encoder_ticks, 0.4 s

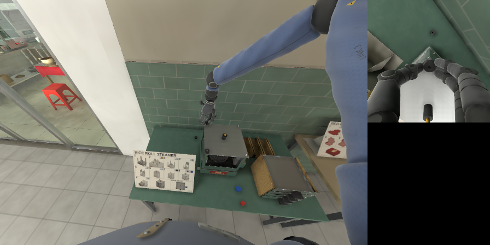R joints 115 14 -143 98 -41 18 -142, 796 -101 318, -1 0 -100, 68 -74 -1, 25, tips 0 -23 175, 15 23 177, -15 25 177. Torso joints 899. Base. Camera 139 6 976, 70 7 -72, 10 -100 0
3353,2207,420,3160,1578,2258,429,25,0,-23,175,15,23,177,-15,25,177,899,0,0,2048

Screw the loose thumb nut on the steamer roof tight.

3350,2210,426,3162,1573,2250,387,24,0,-23,175,15,23,177,-15,25,177,900,0,0,2048
